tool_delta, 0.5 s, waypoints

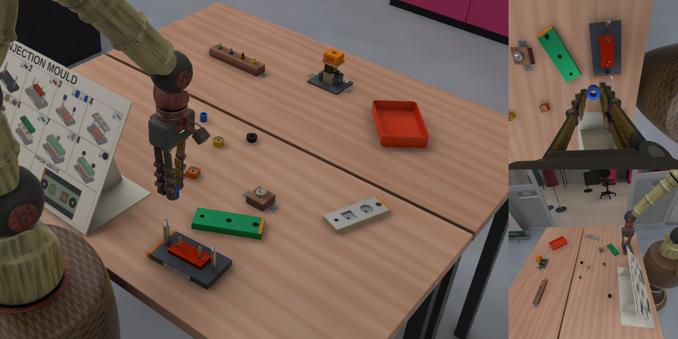R -125 955 1189, -1 100 0, -59 0 -81, 26. Base. Camera 1100, 3 61 80, 100 -5 0

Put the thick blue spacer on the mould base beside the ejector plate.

R522546510499501495474 B500500500
